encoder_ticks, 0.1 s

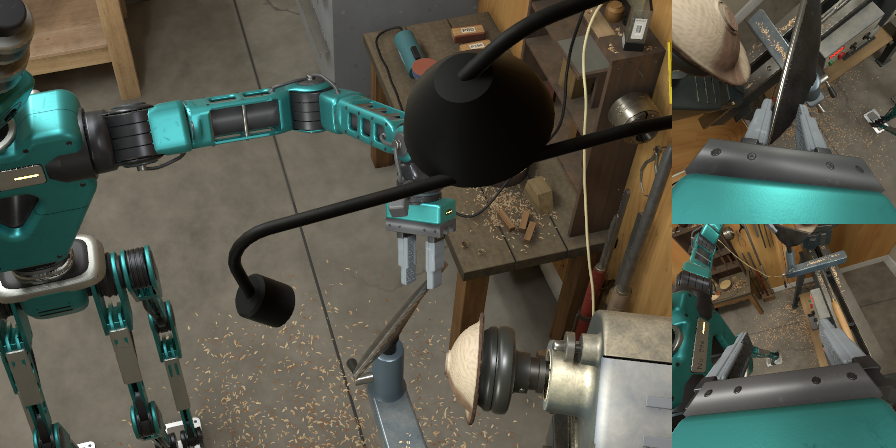R joints 90 43 -35 109 -58 89 -4, 344 -87 1315, 3 79 -61, 100 -6 -4, 94. L joints -48 79 74 83 -84 84 -65, 390 611 1114, 56 -12 -82, -64 -68 -34, 35. Torso joints 228. Camera 1223 304 2279, -63 14 -76, 24 97 -3
3067,2534,1650,3286,1393,3062,2005,94,1506,2948,2893,2989,1097,3003,1305,35,228

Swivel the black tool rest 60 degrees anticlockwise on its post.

3065,2537,1652,3290,1394,3061,2005,94,1525,2901,2901,3083,1028,3007,1445,33,228
